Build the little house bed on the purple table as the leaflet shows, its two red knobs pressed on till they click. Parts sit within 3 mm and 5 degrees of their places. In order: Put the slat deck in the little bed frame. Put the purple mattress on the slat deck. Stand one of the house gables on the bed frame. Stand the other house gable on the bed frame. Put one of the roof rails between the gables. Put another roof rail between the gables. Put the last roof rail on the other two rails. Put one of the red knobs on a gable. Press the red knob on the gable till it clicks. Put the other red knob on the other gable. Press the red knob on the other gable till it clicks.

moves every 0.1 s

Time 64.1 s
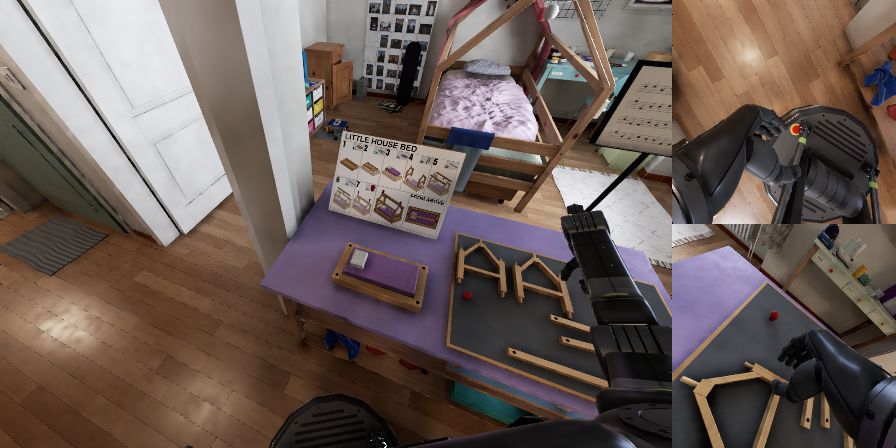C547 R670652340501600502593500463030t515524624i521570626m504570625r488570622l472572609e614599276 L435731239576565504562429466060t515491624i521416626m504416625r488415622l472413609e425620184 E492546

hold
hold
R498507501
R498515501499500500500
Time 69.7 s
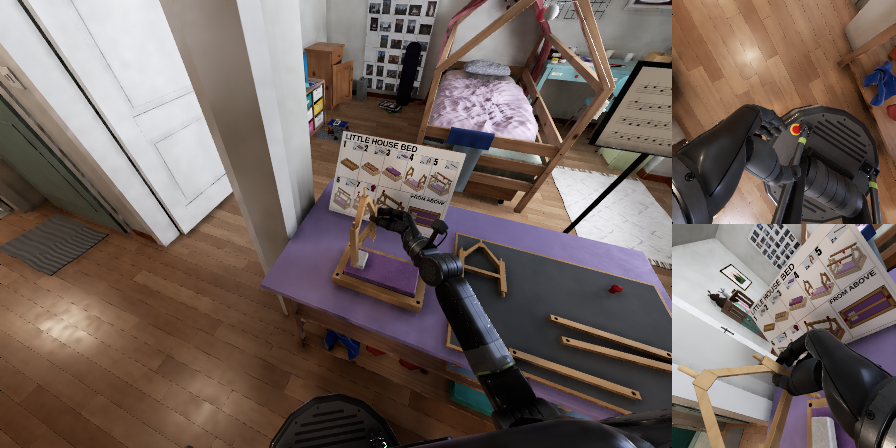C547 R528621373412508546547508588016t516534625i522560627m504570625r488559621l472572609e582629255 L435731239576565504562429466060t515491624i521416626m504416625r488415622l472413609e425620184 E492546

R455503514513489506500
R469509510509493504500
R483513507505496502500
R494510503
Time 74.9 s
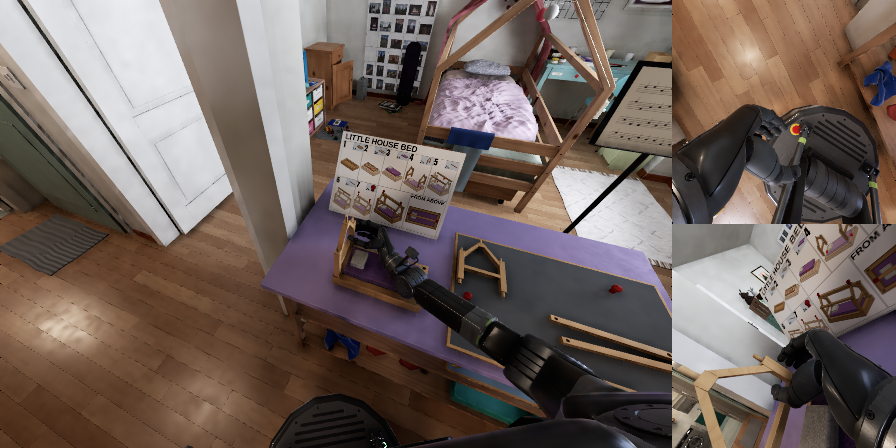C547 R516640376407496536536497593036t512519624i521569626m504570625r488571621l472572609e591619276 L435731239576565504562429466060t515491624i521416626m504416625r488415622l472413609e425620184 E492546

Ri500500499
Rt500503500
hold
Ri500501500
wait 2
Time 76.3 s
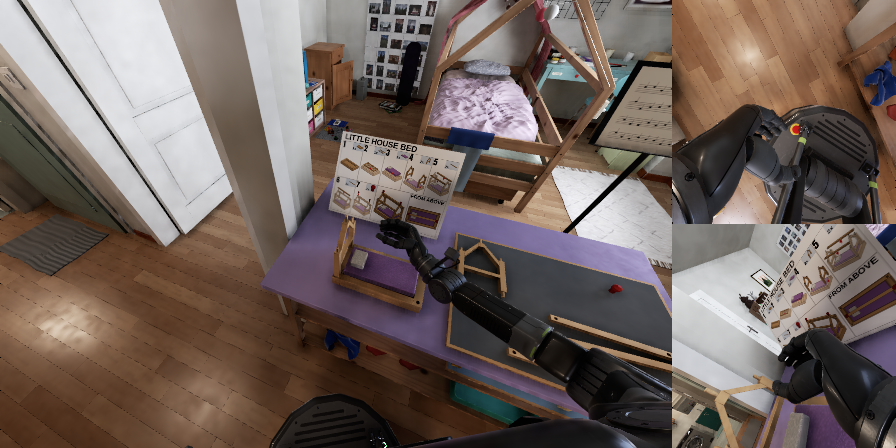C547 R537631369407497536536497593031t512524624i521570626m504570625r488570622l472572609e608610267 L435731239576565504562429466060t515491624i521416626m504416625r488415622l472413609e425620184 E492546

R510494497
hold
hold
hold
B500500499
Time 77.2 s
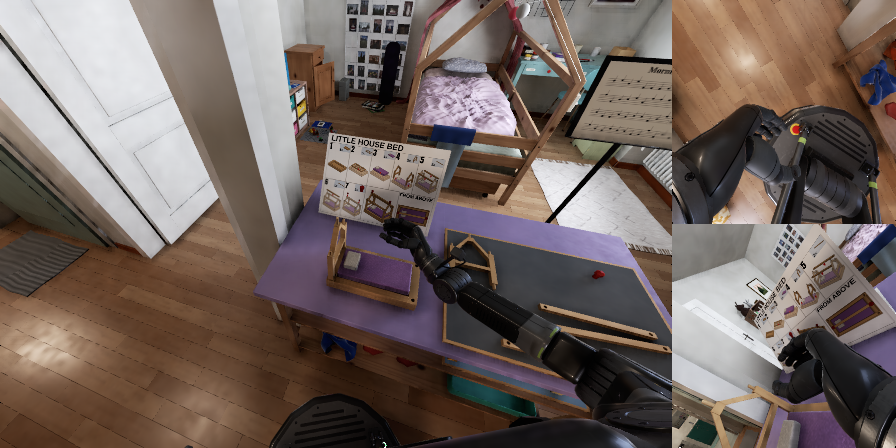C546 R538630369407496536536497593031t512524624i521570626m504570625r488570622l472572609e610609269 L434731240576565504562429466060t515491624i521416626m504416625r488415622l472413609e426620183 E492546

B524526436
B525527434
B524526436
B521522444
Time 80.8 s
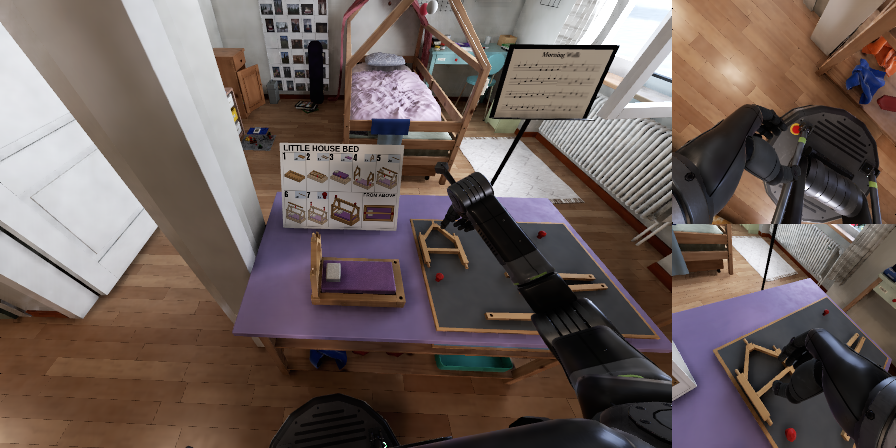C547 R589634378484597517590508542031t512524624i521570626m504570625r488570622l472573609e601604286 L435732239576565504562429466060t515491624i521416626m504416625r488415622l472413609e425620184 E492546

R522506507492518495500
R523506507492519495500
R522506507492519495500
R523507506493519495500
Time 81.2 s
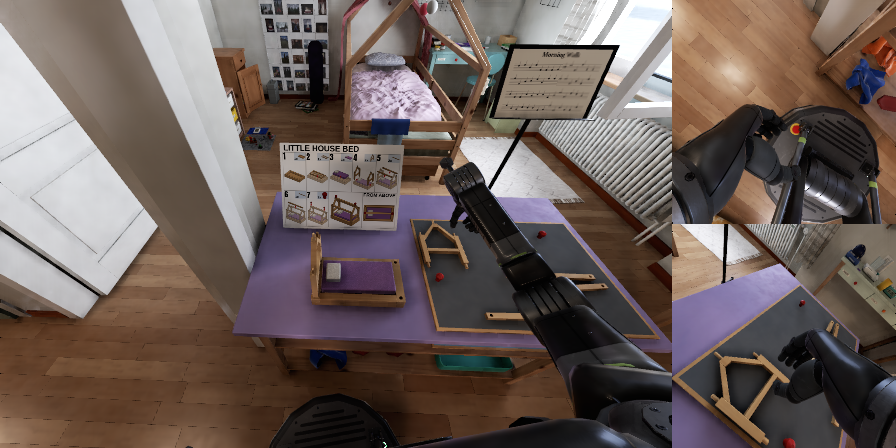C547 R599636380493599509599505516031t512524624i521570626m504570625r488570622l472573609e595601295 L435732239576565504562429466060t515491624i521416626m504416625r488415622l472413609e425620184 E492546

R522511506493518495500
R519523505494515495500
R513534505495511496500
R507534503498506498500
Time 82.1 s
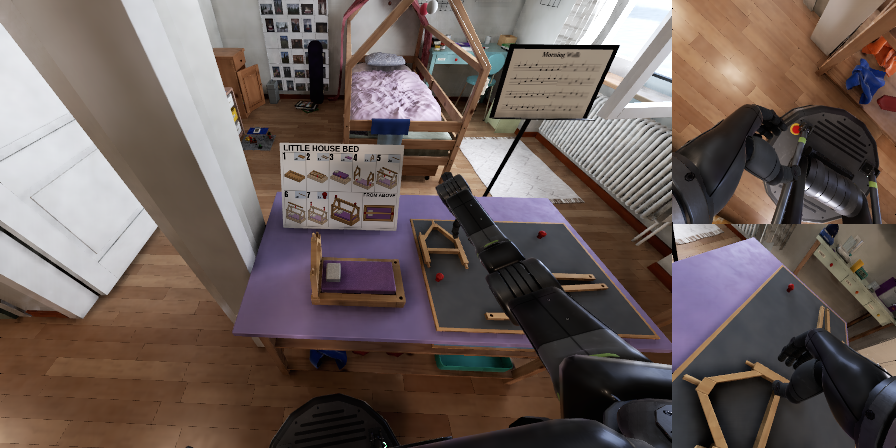C547 R606652382500600502600500496031t512524624i521570626m504570625r488570622l472573609e585599303 L435732239576565504562429466060t515491624i521416626m504416625r488415622l472413609e425620184 E492546

hold
hold
R500499500
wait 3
R500507500
R501514500499500500500
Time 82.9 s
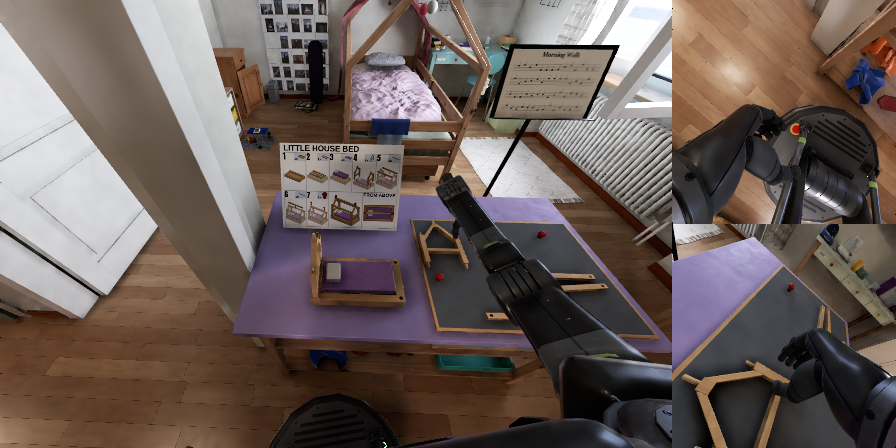C547 R607654382500600502600500496031t512524624i521570626m504570625r488570622l472573609e585599303 L435732239576565504562429466060t515491624i521416626m504416625r488415622l472413609e425620184 E492546

R501520500
R501521501
R500518501
R499513501
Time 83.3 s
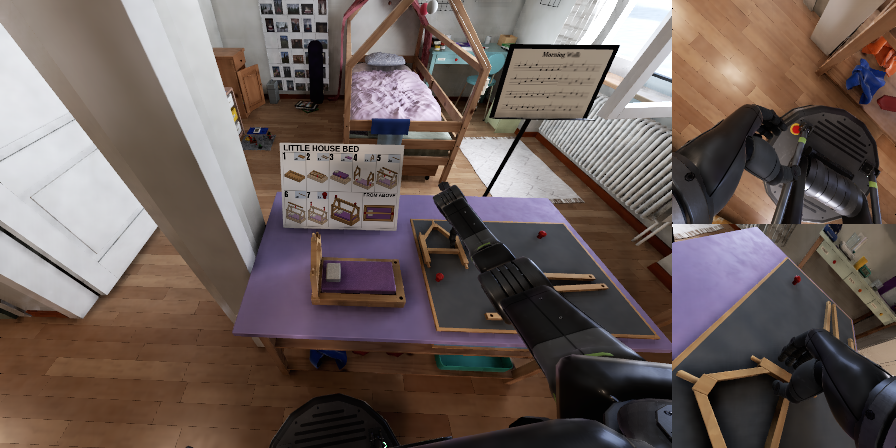C547 R607661382500600501600500496031t512524624i521570626m504570625r488570622l472573609e582599304 L435732239576565504562429466060t515491624i521416626m504416625r488415622l472413609e425620184 E492546

R499507500
hold
hold
hold
Rt501508500i500493500r500494500
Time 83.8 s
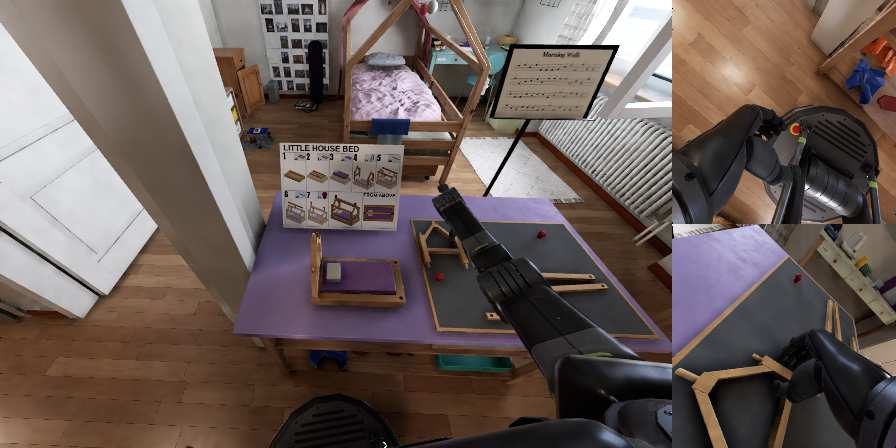C547 R607663381500600501600500496031t512524624i521570626m504570625r488570622l472573609e581600304 L435732239576565504562429466060t515491624i521416626m504416625r488415622l472413609e425620184 E492546

Rt501513500i500493501r500491500
Ri500493500r500491500
Ri500493500
Rt501506499i500492499r500497500
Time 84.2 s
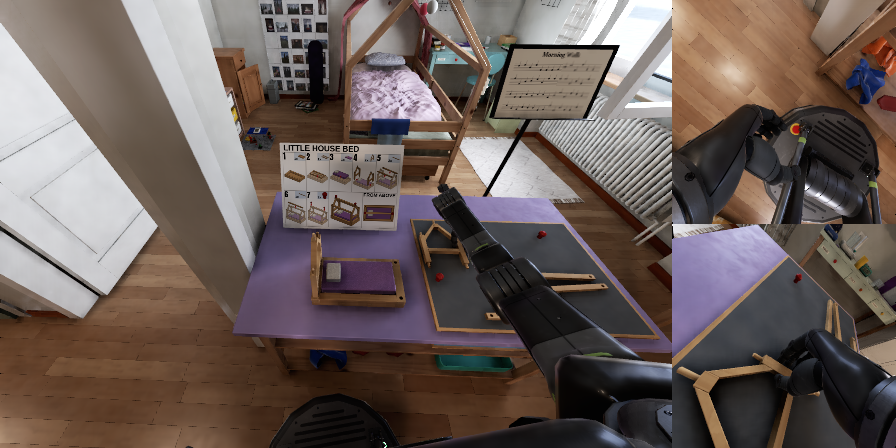C547 R607663381500600501600500496017t513534625i521562626m504570625r488562622l472573609e581600304 L435732239576565504562429466060t515491624i521416626m504416625r488415622l472413609e425620184 E492546

Rt501508498r500495499
Rt502511497i500492499r500493498
Rt502514496i500491499r500493498
Rt503516495r500492497
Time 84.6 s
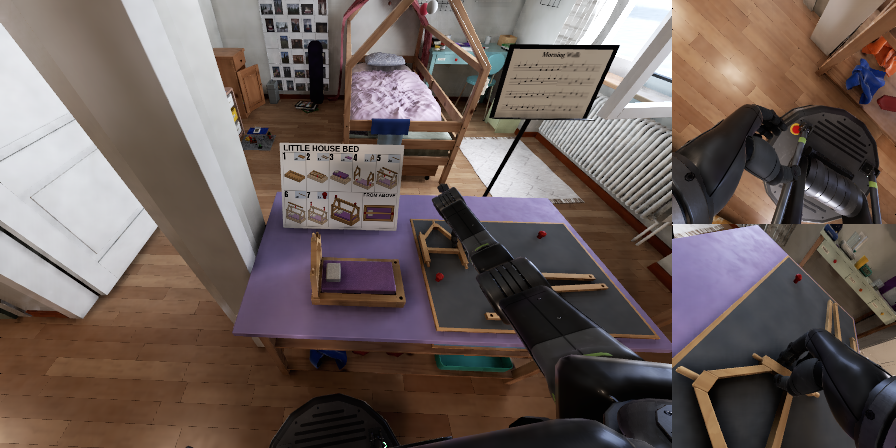C547 R607663381500600501600500496016t514534625i522560628m504570625r487560622l472572609e582600304 L435732239576565504562429466060t515491624i521416626m504416625r488415622l472413609e425620184 E492546

Rt503517494i499492498
hold
hold
R500490501
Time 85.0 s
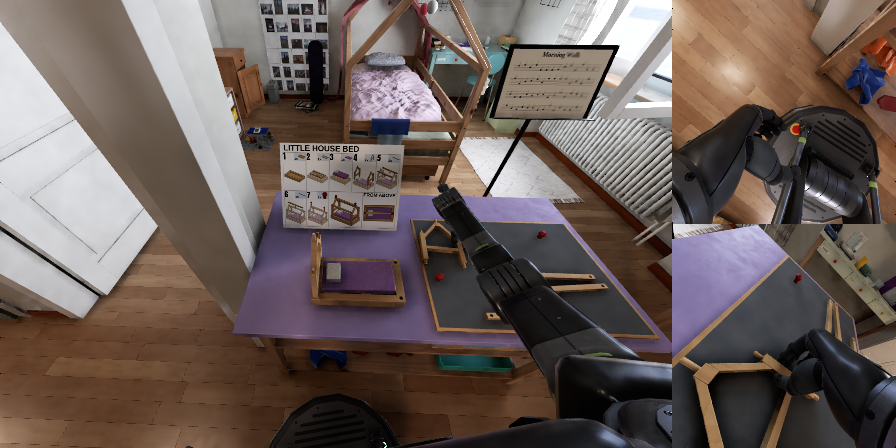C547 R607663381500600501600500496016t515535625i522561628m504570625r487559621l472572609e582600304 L435732239576565504562429466060t515491624i521416626m504416625r488415622l472413609e425620184 E492546

R500479501e511497497
R498463500501498501500e520497493
R495455498502495502500
R491458496503489503500
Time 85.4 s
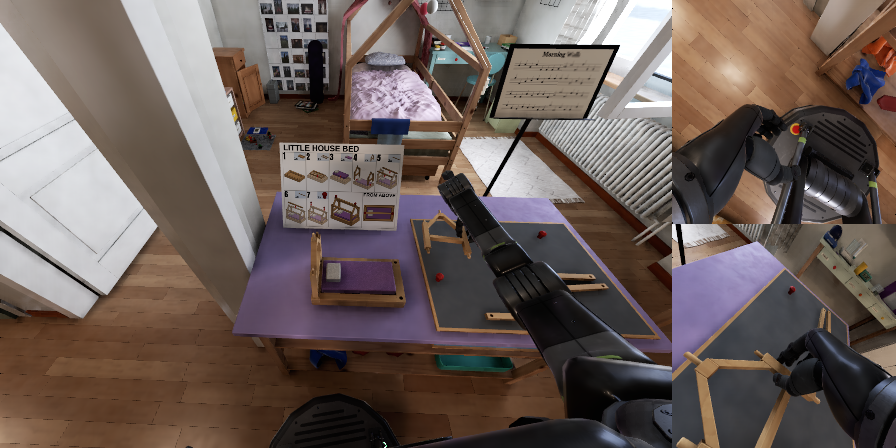C547 R605648381499600503600501501016t516535625i522562628m504570625r487557621l472572609e588599301 L435731239576565504562429466060t515491624i521416626m504416625r488415622l472413609e425620184 E492546

R486467494504484504500
R484473493505481505500
R484476493505481506500
R484477493505481506500
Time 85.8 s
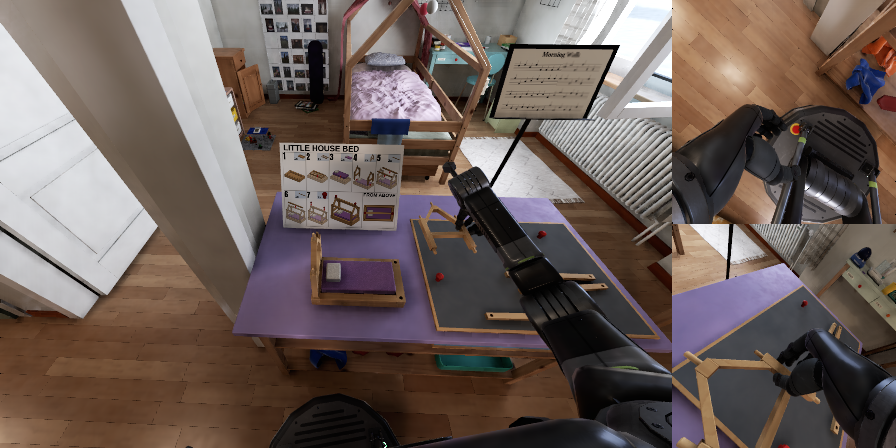C547 R599637378490599509596507527016t516535625i522562628m504570625r487557621l472572609e598601293 L435731239576565504562429466060t515491624i521416626m504416625r488415622l472413609e425620184 E492546

R484477494505481505500
R484477494505481505500
R484478494505481506500
R483478494506481506500e518495485
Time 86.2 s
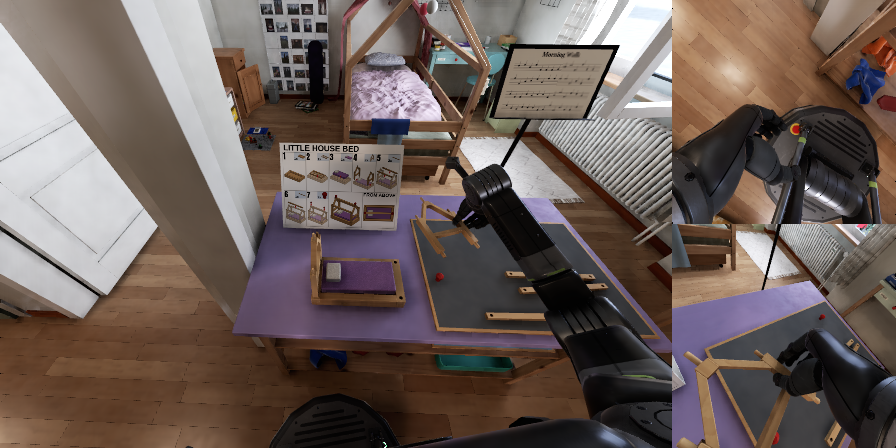C547 R592628376480597513585510552016t516535625i522562628m504570625r487557621l472572609e605601286 L435731239576565504562429466060t515491624i521416626m504416625r488415622l472413609e425620184 E492546

R484479495506481506500
R484483495505481506500
R484488494505481506500
R483492494505481505500
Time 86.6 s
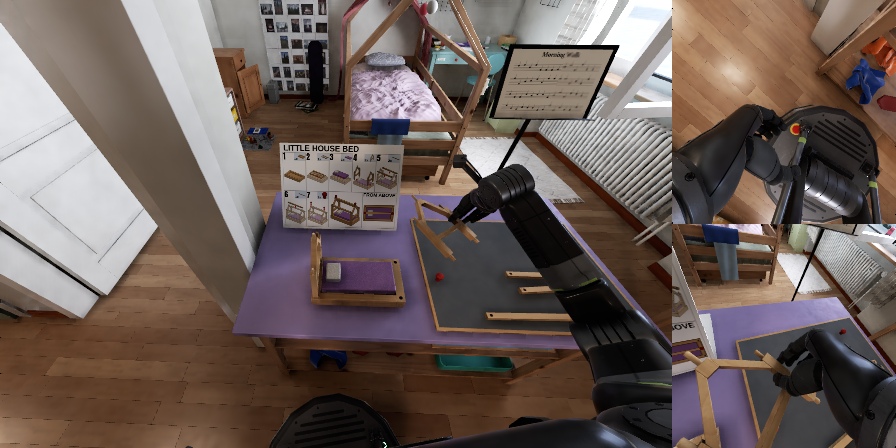C547 R585622373469594513567511573016t516535625i522562628m504570625r487557621l472572609e611600280 L435732239576565504562429466060t515491624i521416626m504416625r488415622l472413609e425620184 E492546

R483496495506481506500
R483498495506482508500
R483500494506484510500
R484500494507487513500
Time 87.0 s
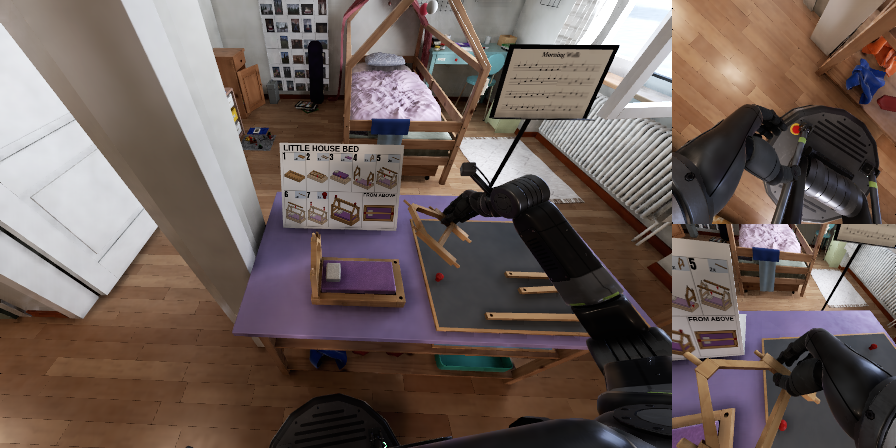C547 R578621370456589512546510588016t516535625i522562628m504570625r487557621l472572609e614601274 L435732239576565504562429466060t515491624i521416626m504416625r488415622l472413609e425620184 E492546

R484501494507490516500
R484502494506492518500
R484502494506493518500
R485502494506494519500
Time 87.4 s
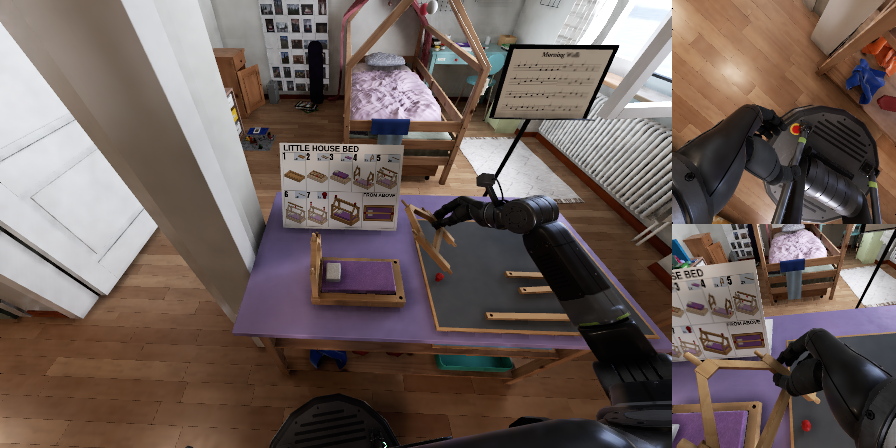C547 R571621368434574514533511594016t516535625i522562628m504570625r487557621l472572609e614605266 L435732239576565504562429466060t515491624i521416626m504416625r488415622l472413609e425620184 E492546

R485502494506495519500
R485502495506495519500
R484502495506495519500
R485502495505495519500
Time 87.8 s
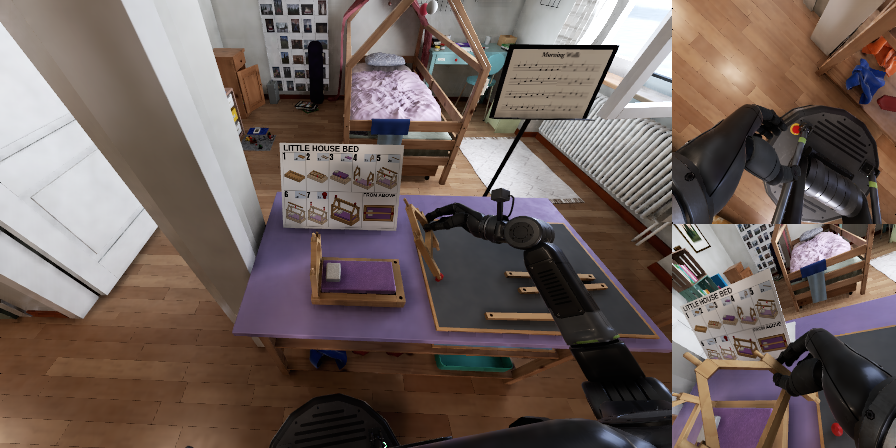C547 R564621365416553514523511597016t516535625i522562628m504570625r487557621l472572609e610611260 L435732239576565504562429466060t515491624i521416626m504416625r488415622l472413609e425620184 E492546

R484503495505495519500
R484503495506494519500
R483503495506494519500
R484502495506495519500
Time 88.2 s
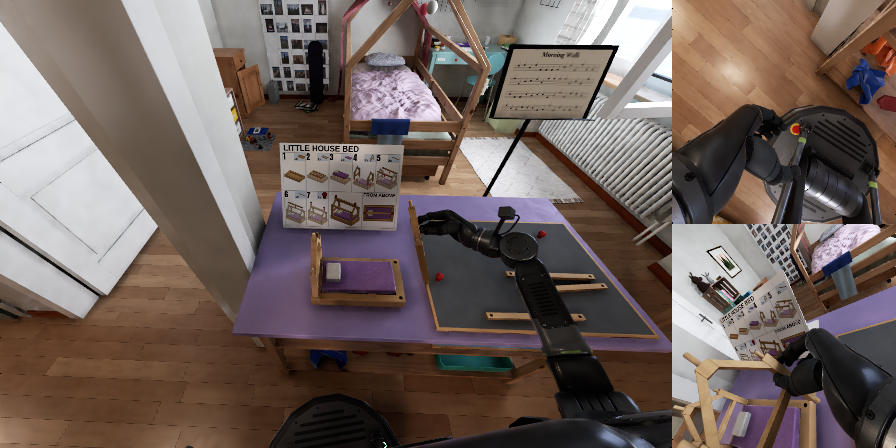C547 R558622363404528510513507599016t516535625i522562628m504570625r487557621l472573609e602619257 L435732239576565504562429466060t515491624i521416626m504416625r488415622l472413609e425620184 E492546

R483503495506495519500
R483503495506495518500
R485503496505495516500
R489507497503496512500
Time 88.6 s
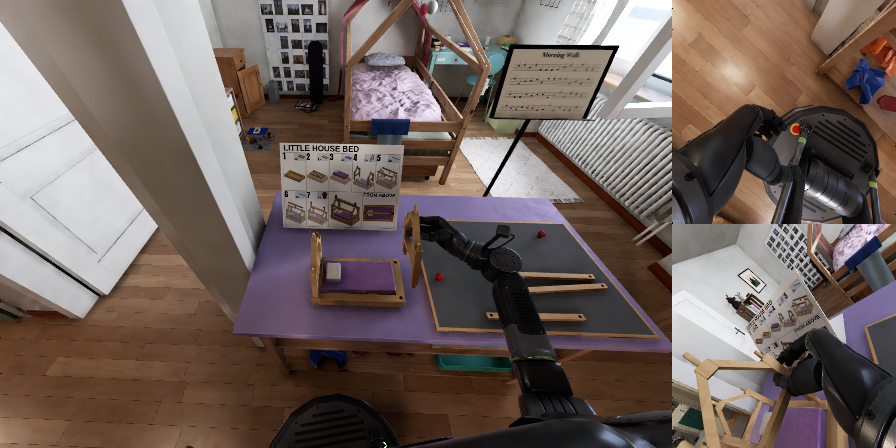C547 R551622360400504505505501600016t516535625i522562628m504570625r487557621l472573609e590626257 L435732239576565504562429466060t515491624i521416626m504416625r488415622l472413609e425620184 E492546

R493511499502497507500
R497509500
hold
hold
hold
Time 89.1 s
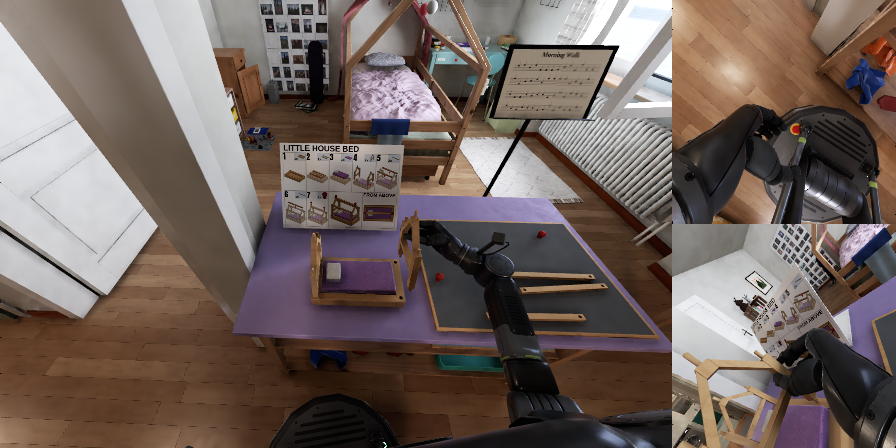C547 R550625360400499503503500600016t516535625i522562628m504570625r487557621l472573609e586627258 L435732239576565504562429466060t515491624i521416626m504416625r488415622l472413609e425620184 E492546

R500505501502501501500
R500510501505502502500
R500515501508503503500
R500517500510503503500
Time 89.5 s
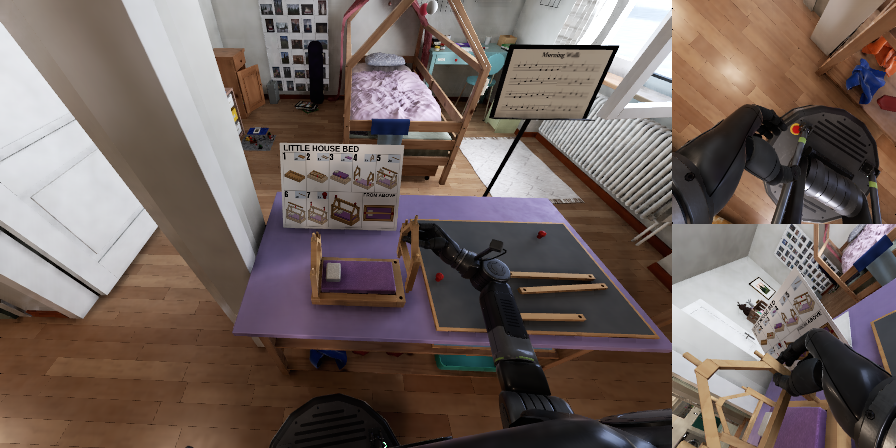C547 R551628360400497505506494600016t516535625i522562628m504570625r487557621l472573609e582629258 L435732239576565504562429466060t515491624i521416626m504416625r488415622l472413609e425620184 E492546

R500517500507502502500
R500515501504501501500
R500511501
R500508501
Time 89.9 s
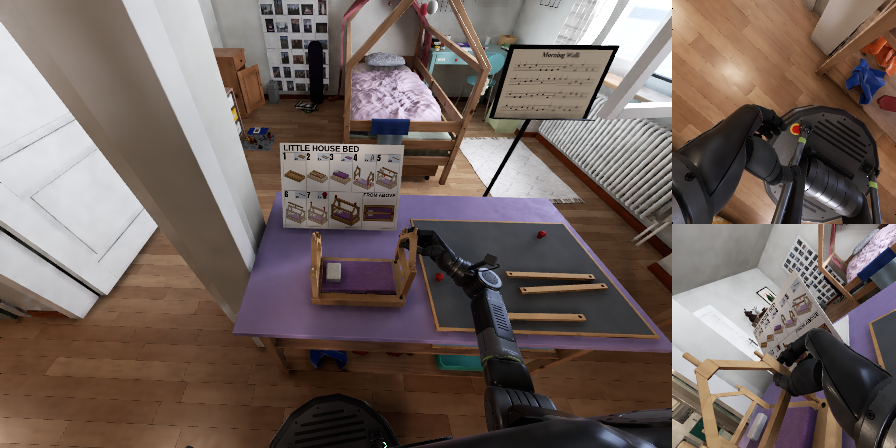C547 R551634360400494507508486599016t516535625i522562628m504570625r487558621l472573609e578630260 L435732239576565504562429466060t515491624i521416626m504416625r488415622l472413609e425620184 E492546

hold
R500501501
hold
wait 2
R499502501
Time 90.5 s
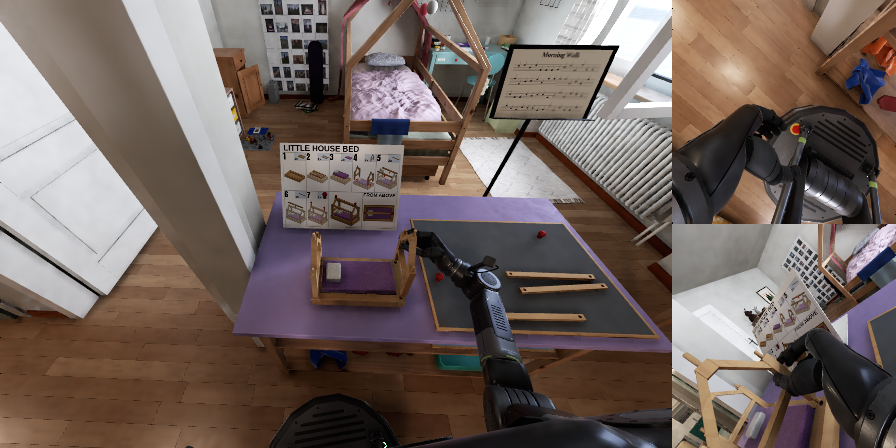C547 R551635360400494507508486599016t516535625i522562628m504570625r487558621l472573609e578630260 L435732239576565504562429466060t515491624i521416626m504416625r488415622l472413609e425620184 E492546

R499503501
R499504501
R500504501
R500505501
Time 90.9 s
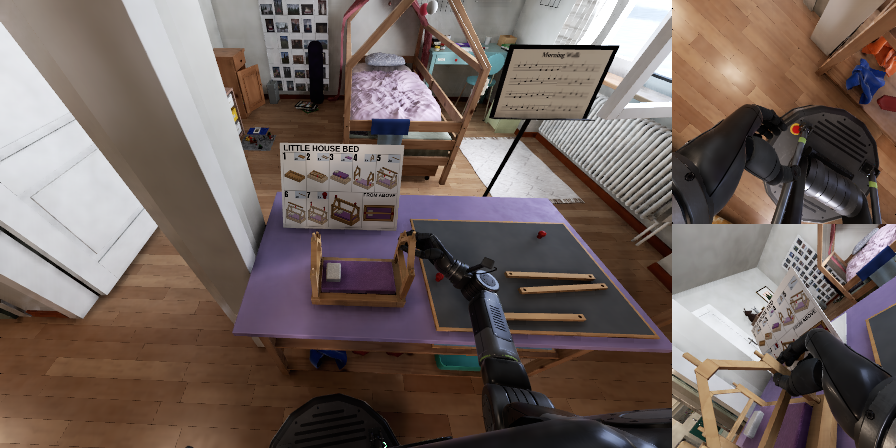C547 R551637360400494507508487599016t516535625i522562628m504570625r487558621l472573609e577630260 L435732239576565504562429466060t515491624i521416626m504416625r488415622l472413609e425620184 E492546

R500505501
hold
hold
hold
R499502500
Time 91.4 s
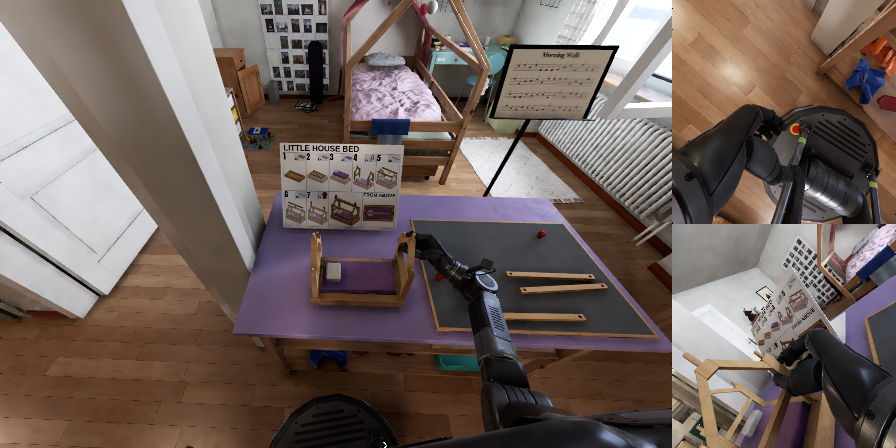C547 R551638360400494507508486599016t516535625i522562628m504570625r487558621l472573609e577630261 L435732239576565504562429466060t515491624i521416626m504416625r488415622l472413609e425620184 E492546

R499505500
R500507501
R500506501
R500503501
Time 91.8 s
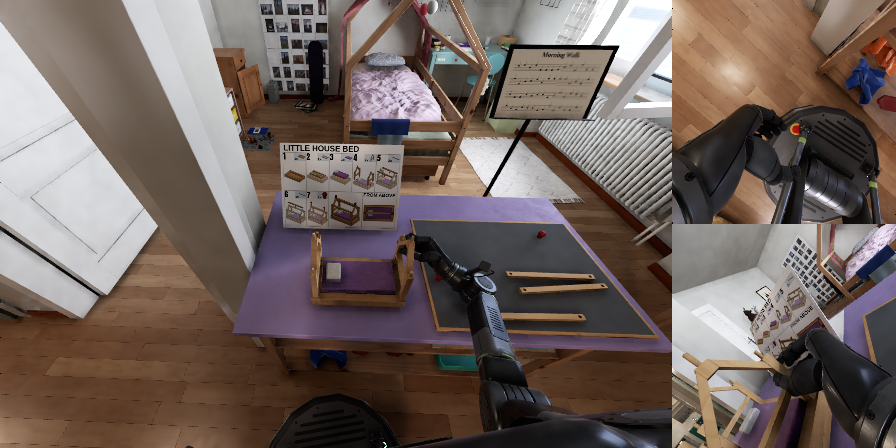C547 R551641360400494507508486599016t516535625i522562628m504570625r487558621l472573609e577629262 L435732239576565504562429466060t515491624i521416626m504416625r488415622l472413609e425620184 E492546

hold
hold
R500500501t498493500i500504500r500508500
Rt497484499i500507500r502507499
Rt497484498i499507500r503508499
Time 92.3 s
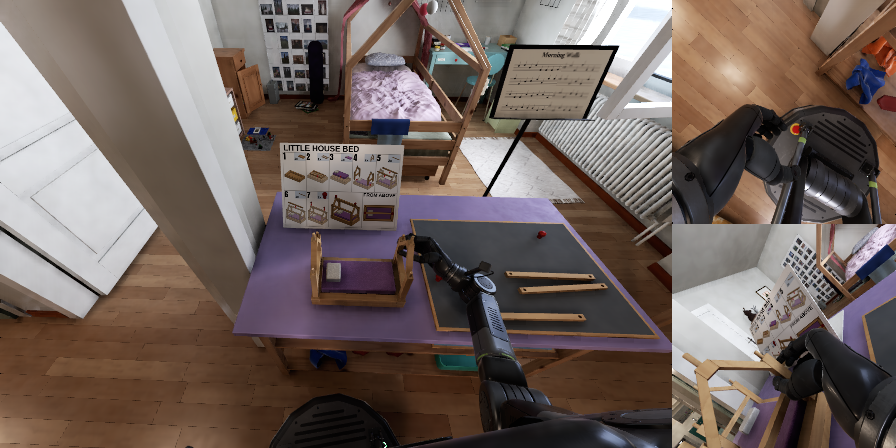C547 R551641360400494507508487599027t514526624i522566628m504570625r488564620l472573609e577629262 L435732239576565504562429466060t515491624i521416626m504416625r488415622l472413609e425620184 E492546

Rt498486499i500507500r501510500
Rt499498500i500504499r499507501
Rt500503501r498504501
Rt500506501i500500499r499500501
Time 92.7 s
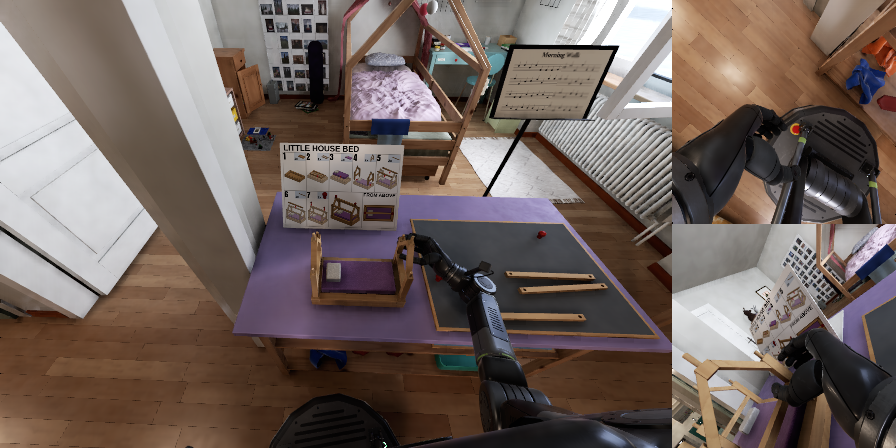C547 R551641360400494507508487599035t513521624i521571627m504570625r487571621l472573609e577629262 L435732239576565504562429466060t515491624i521416626m504416625r488415622l472413609e425620184 E492546

Ri500498498
hold
hold
R508498500i500501500
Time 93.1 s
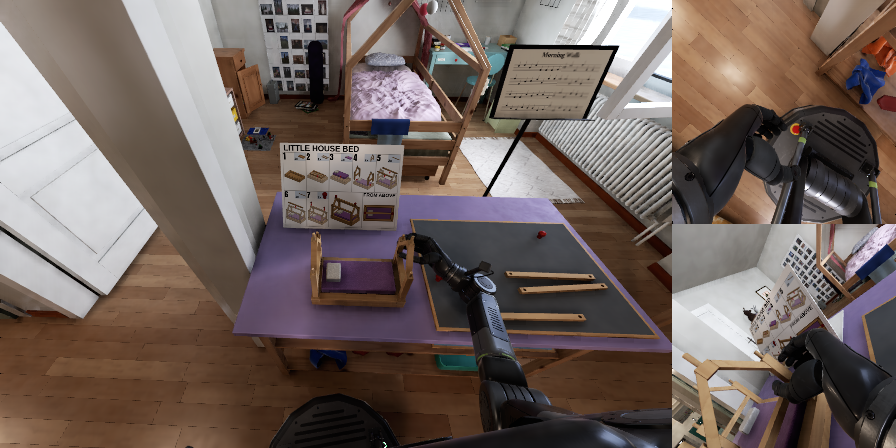C547 R551641360400494507508487599031t513524624i521569625m504570625r487571622l472573609e577629262 L435732239576565504562429466060t515491624i521416626m504416625r488415622l472413609e425620184 E492546

R517496500
R526495499
R531494499
R538494498
